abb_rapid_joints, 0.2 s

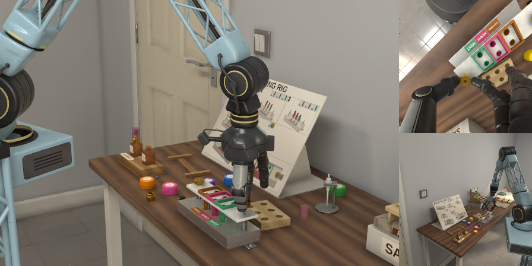R joints 53 29 -15 116 19 37 -105, 318 -520 912, 7 3 -100, 92 39 7, 22, tips 0 -24 175, 30 96 176, 0 22 177, -30 94 176. Torso joints 481. Base. Camera -731 -1222 1452, 75 59 -30, 62 -79 0
MoveAbsJ [53.4,29.4,-14.9,115.9,19.1,36.9,-105.2], vmax, fine, tool0;
g_MoveTo 22.2;
Set_thumb [0.0,-23.7,175.1];
Set_index [30.3,96.3,176.0];
Set_middle [0.0,21.8,177.3];
Set_ring [-30.3,94.5,176.4];
Set_torso [481.0];
Set_base [0.0,0.0,0.0];

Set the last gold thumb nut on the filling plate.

MoveAbsJ [53.5,29.7,-14.7,116.0,19.2,36.6,-105.3], vmax, fine, tool0;
g_MoveTo 7.7;
Set_thumb [0.0,-16.7,173.0];
Set_index [30.3,95.9,176.2];
Set_middle [0.0,10.9,174.1];
Set_ring [-30.3,94.4,176.4];
